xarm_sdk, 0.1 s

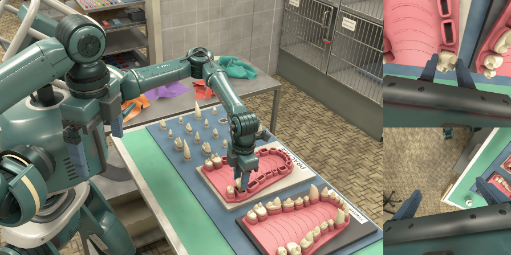R 299 -186 477, 0 0 -100, 0 100 0, 110. L 469 243 89, 0 0 -100, 66 -75 0, 36. Base. Camera 654 -656 910, -29 77 -57, 94 35 -1
right.set_servo_cartesian([299.3, -185.7, 477.5, -180.0, 0.0, -180.0])
right.set_gripper_position(850)
left.set_servo_cartesian([469.3, 243.0, 89.4, -179.8, 0.0, 41.5])
left.set_gripper_position(282)
base.move(0.0, 0.0, 0.0)

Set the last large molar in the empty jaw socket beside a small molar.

right.set_servo_cartesian([299.3, -185.8, 477.4, -180.0, 0.0, -180.0])
left.set_servo_cartesian([469.3, 243.0, 87.4, -179.8, 0.0, 41.7])
left.set_gripper_position(10)
base.move(-0.1, -0.1, 0.0)
